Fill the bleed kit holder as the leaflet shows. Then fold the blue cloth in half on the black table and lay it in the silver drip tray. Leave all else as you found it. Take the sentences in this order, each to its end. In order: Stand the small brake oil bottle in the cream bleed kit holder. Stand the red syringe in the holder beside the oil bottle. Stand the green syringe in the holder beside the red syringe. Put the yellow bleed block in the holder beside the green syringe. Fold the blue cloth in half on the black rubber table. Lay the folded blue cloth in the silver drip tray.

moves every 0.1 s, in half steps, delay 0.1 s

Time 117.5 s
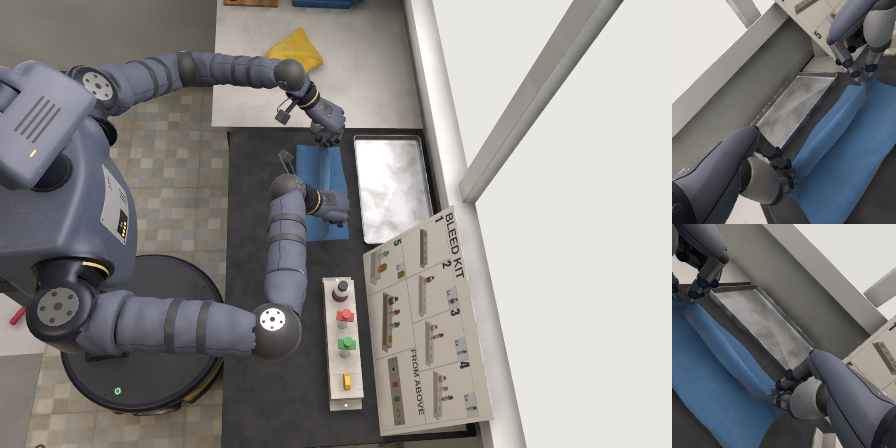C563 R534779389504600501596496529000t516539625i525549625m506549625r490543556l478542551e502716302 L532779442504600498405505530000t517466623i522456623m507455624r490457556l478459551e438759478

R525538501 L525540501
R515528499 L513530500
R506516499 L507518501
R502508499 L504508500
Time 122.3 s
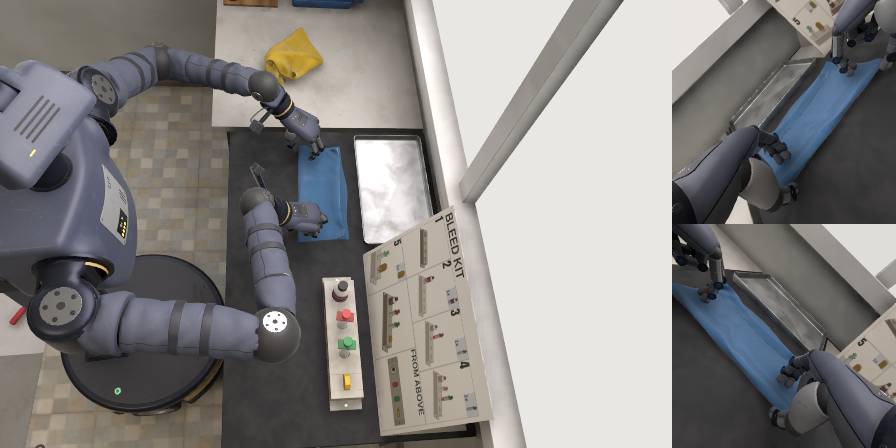C563 R516788387505600501596495528034t515522624i524571625m506571625r490540566l479539560e502720302 L514789443505600498405505531034t515478624i523429625m506429625r490460566l478460559e419760485

R497506499 L498516501
R500508500 L500514500
R503508501 L500512500
R508506503 L506510499
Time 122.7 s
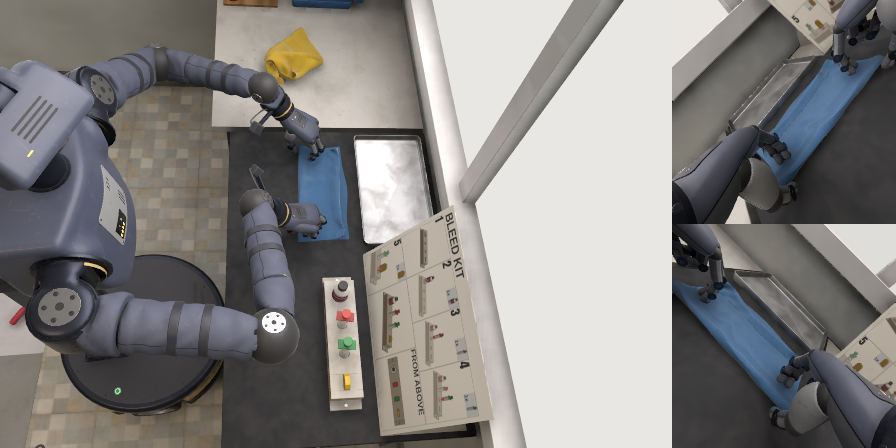C563 R516789387505600501596494528034t515522624i524571625m506571625r490540566l479539560e502722302 L514790443505600498405505531033t515477624i523429625m506429625r490460566l478460559e419760485

R511502504 L510508498t501501501
R511502504
Rt500501500
L502510499
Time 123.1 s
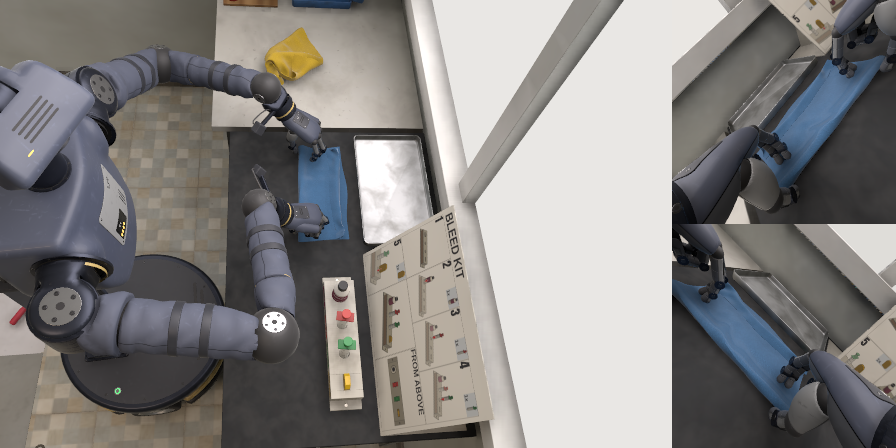C563 R517790387505600501596495528035t515521624i524571625m506571625r490540566l479539560e502722302 L515790443505600498405505531037t515481625i523429625m506429625r490460566l478460559e420761484

Rt500502500 Lt501496500
Rt500504500i500498500m500498500 Lt501493499i500502500m500503500
Rt500506500i500496500m500496500 Lt500491499i500505500m500505500
Ri500496500m500495500 L503508501m500505500
Rt500506500i500496500m500495500 Li500505500m500505500
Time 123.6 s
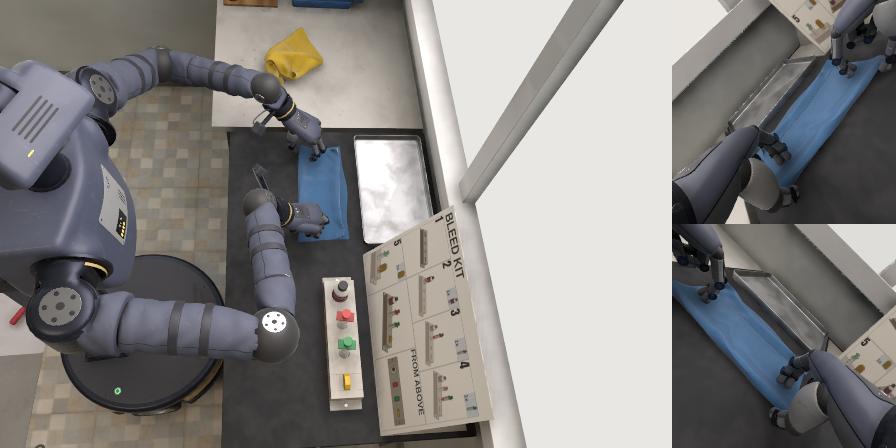C563 R517790388505600501596495528032t515523625i524570625m506570625r490540566l479539560e502722302 L515790443505600498405505531035t514481625i523431625m506431625r490460566l478460559e420761484

Rt500505500i500496500m500495500 Li500505500m500505500
Rt500506499i500496500m500495500 L502506499i500505500m500505500
Rt500506499i500496500m500495500 Lt501497500i500505500m500505500
R502504499t500505500i500496500m500495500 L503506501i500505500m500505500
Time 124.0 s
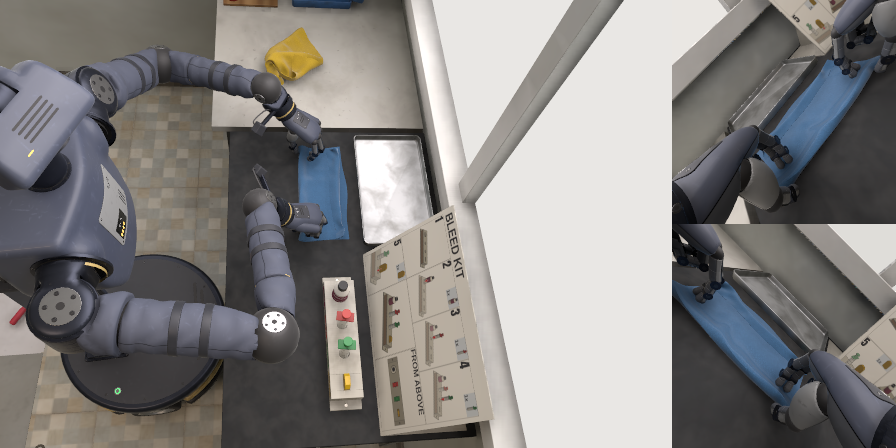C563 R517790388505600501596495528021t515528625i524565625m506563625r490540566l479539560e502722302 L515790443505600498405505531027t514479625i523437625m506437626r490460566l478460559e420761484

Ri500496500m500495500 Li500505500m500505500
R500504500t500504500i500495500m500495500 Li500505500m500506500
Rt500505500i500495500m500495500 Li500505500m500506500
R503504501t500506500i500495500m500495500 Li500506500m500506500
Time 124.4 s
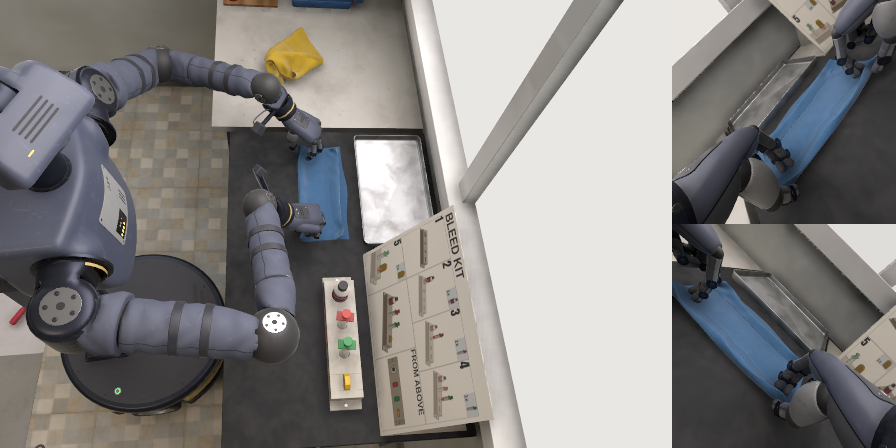C563 R517790387505600502596494528010t515533625i524559625m506557625r490540566l479539560e502722302 L515790443505600498405505531020t515479625i524444626m506444626r490460566l478460559e420761484

Rt500506500i500495500m500495500 Li500506499m500506499
Rt500508499i500495500m500495500 Li500506499m500506499
Rt500510499i500495500m500495500 Lt500493499m500501499
R503504501t500509499i499494500m500495500 Lt501486497i499503499m500503498r500500499l501500499
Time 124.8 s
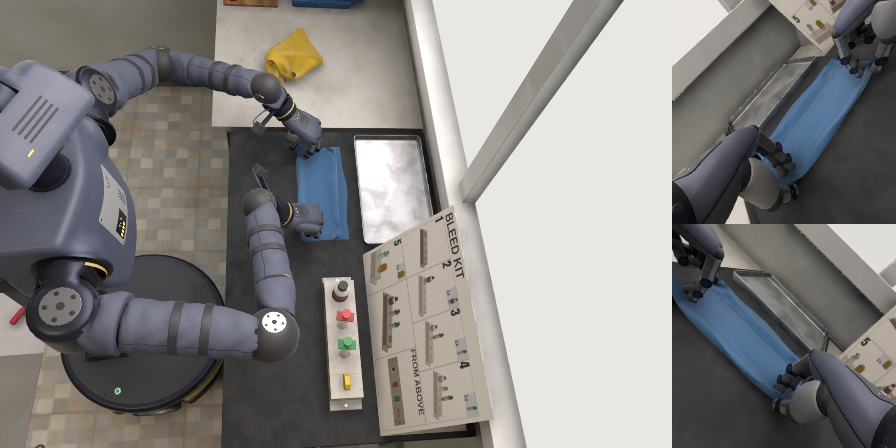C563 R517790388505600501596495528002t515536625i524554626m506552626r490540566l479539560e502722302 L515790443505600498405505531014t515479625i524450625m506451625r490460566l478460559e420761484

R502502499t500510499i499494499 Lt502479496i498506498m499505497r500500497l501500497
Rt501509498i499497499 Lt502477494i498506497m499507496
Rt501517495i498493498m499493497r500500498l500501498 Li498506498m499506497r500500497
R500506500t502523491i497491496m498490494r500500497l500500497 Lm500507497r500500497l500500498
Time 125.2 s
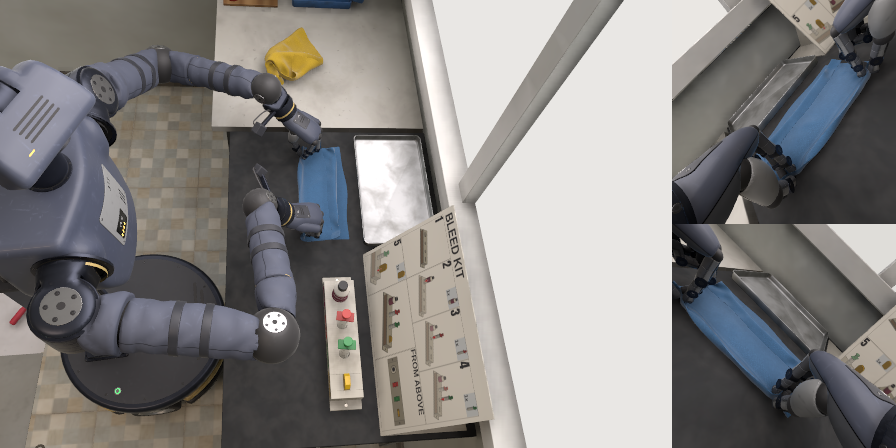C563 R518789388505600501596494528000t515537627i524551626m507550627r490540566l479539560e502722302 L516790443505600498405505531000t515468623i523453624m505453624r490460564l479460557e420761484

Rt502525491i497489496m498489494l501500497 L503504501l500500498
R502504499499502503500r500500497l501500497 Lt501484495i498507497m500507497r500500497l500499498
Rm501489494r500500497 L500506500i498507497m499507497r500500497l501499498
R502504499500500500500l500500498 Lt501483495l500499498
